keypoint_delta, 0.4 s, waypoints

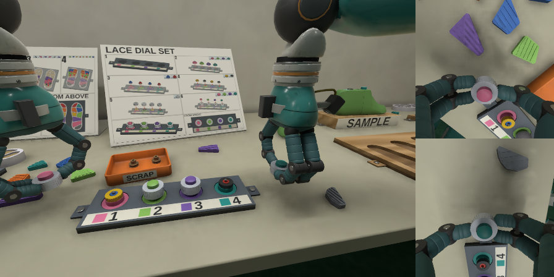R 123 170 264, 1 100 0, 17 0 -98, 24, tips 0 -23 129, 12 19 131, -12 17 131. L -244 169 228, 1 100 0, 52 -1 85, 24, tips 0 22 129, 12 -19 130, -12 -19 131. Base. Head -15 22. Camera 1056, 0 37 93, 100 0 0

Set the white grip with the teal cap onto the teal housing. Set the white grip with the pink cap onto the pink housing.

R434470495504500486500500514t500507497i500495498m500494497 L565470501492500485508500511t500493497i500508497m500508497 B500500500 E500500
